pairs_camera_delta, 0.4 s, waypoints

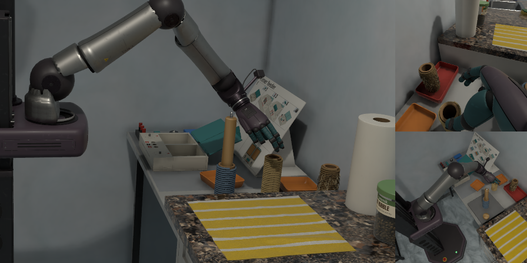R 223 30 1962, 48 77 43, 31 31 -90, 78, tips 15 0 125, 24 94 126, 6 93 125, -10 40 66, -21 39 60. Base. Camera 788, 8 -95 -30

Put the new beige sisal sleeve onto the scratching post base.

position x=-12 y=+20 z=+15 rotation rx=-0.2 ry=+1.0 rz=+0.6 grip=-1 thumb thumb_x=+0 thumb_y=+0 thumb_z=+0 index index_x=+0 index_y=+0 index_z=+0 middle middle_x=+0 middle_y=+1 middle_z=+0 ring ring_x=+0 ring_y=+0 ring_z=-1 little little_x=+0 little_y=+0 little_z=+0 | base forward=+0 left=+0 turn_left=+0.0
